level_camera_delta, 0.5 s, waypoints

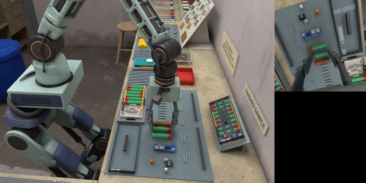R 83 581 635, 0 100 0, -100 0 10, 64. Camera 1421, 0 57 82, 100 1 0

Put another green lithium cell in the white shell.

R489449513500500500491
